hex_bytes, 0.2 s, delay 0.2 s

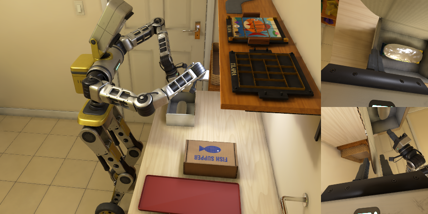R 162 788 1368, 7 64 76, -99 -3 12, 30. L 84 964 1548, 38 92 -4, -12 1 -99, 0. Base. Camera 1060, -2 57 82, 100 4 0

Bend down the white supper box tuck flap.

803807800800800800FFF800800800800800800FFF800800800
